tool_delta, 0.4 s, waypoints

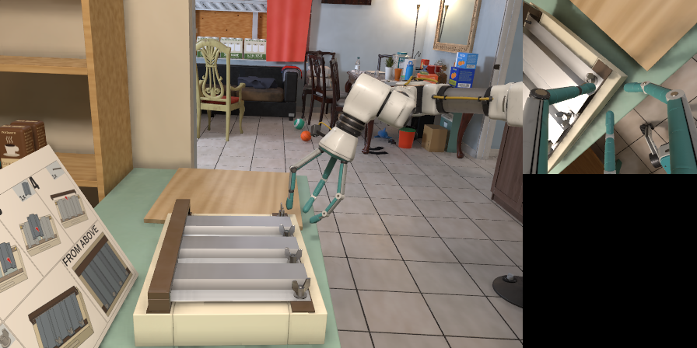R 111 397 923, -41 91 -7, 90 42 14, 54, tips 0 -34 199, 29 17 199, -29 17 199. Base. Camera 483, 1 32 95, 100 -4 0

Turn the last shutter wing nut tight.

R487494503500500500501t500501500i500500500m500500500 B500500500
